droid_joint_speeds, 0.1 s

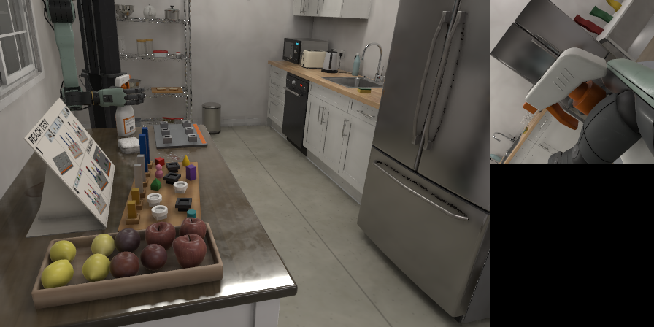R joints -61 0 107 89 -88 17, 23 425 1110, -100 -9 0, -9 100 0, 73, tips 20 8 149, 27 100 150, 5 100 150, -16 101 145. Torso joints 723. Base. Camera 1104 1792 1462, -77 -51 -39, -57 82 4

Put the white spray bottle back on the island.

[0.04, 0.02, -0.05, 0.01, -0.04, -0.03, 0.39, 0.000, 0.009, 0.000, 0.000, 0.000, 0.000, 0.000, 0.000, 0.000, 0.000, 0.000, 0.000, 0.000, 0.000, 0.000, 0.00]
